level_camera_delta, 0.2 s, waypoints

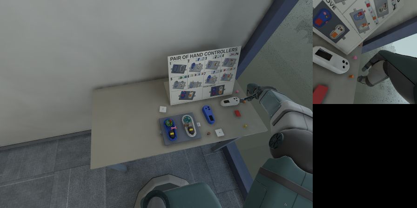R 547 687 442, 31 95 0, 17 -6 98, 9, tips 15 30 125, 16 64 125, 6 44 74. Base. Head 77 60. Camera 764, 0 87 50, 100 0 0

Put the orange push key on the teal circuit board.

R511534504501501499499t500500500i499500500m500500500 B500500500
